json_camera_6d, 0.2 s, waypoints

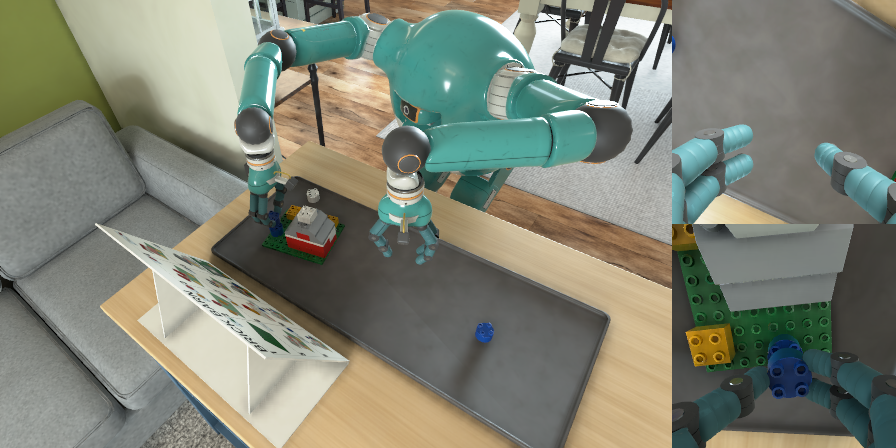R -147 -23 1012, 6 72 69, -46 63 -62, 21, tips 0 -18 145, 12 21 147, -12 21 146. L 128 52 818, 10 69 71, -98 -7 20, 43, tips 0 31 145, 12 -30 146, -12 -30 146. Base. Camera 775, -8 -69 -72
{"right": {"position": [-0.147, -0.023, 1.012], "rotation": [0.885, 0.283, -0.369, -0.461, 0.634, -0.621], "gripper": 0.021, "thumb": [0.000, -0.018, 0.145], "index": [0.012, 0.021, 0.147], "middle": [-0.012, 0.021, 0.146]}, "left": {"position": [0.128, 0.052, 0.818], "rotation": [-0.189, 0.716, -0.671, -0.977, -0.068, 0.203], "gripper": 0.043, "thumb": [0.000, 0.031, 0.145], "index": [0.012, -0.030, 0.146], "middle": [-0.012, -0.030, 0.146]}, "base": [0.000, 0.000, 0.000]}

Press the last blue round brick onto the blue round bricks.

{"right": {"position": [-0.147, -0.023, 1.012], "rotation": [0.886, 0.282, -0.369, -0.461, 0.634, -0.622], "gripper": 0.007, "thumb": [0.000, 0.014, 0.127], "index": [0.012, -0.007, 0.135], "middle": [-0.012, -0.005, 0.136]}, "left": {"position": [0.180, 0.089, 0.803], "rotation": [-0.129, 0.720, -0.682, -0.987, -0.024, 0.162], "gripper": 0.044, "thumb": [0.000, 0.031, 0.145], "index": [0.012, -0.030, 0.146], "middle": [-0.012, -0.030, 0.146]}, "base": [0.000, 0.000, 0.000]}
